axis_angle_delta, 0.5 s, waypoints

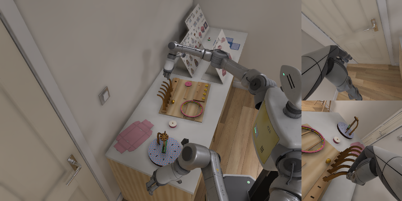R 583 -660 196, 16 -4 -99, 25 97 0, 0, tips 17 43 134, 18 57 135, 7 49 68, -11 47 60. L 569 248 414, 0 0 -100, -96 -29 0, 104, tips 9 10 133, 25 -112 135, 6 -113 135, -11 -113 131. Base. Camera 531 625 1310, 11 -68 -73, -99 -8 -7

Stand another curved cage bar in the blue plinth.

right position: -9.1 15.8 2.0; rotation: 0.05 -0.12 0.99 18.3; thumb: 0.2 2.5 -1.1; index: 0.4 -2.6 -1.3; middle: 0.0 0.0 0.0; ring: 0.0 -0.1 0.0
left position: 0.0 0.0 0.0; rotation: -0.89 0.45 0.00 0.1
base: 0.0 0.0 0.0
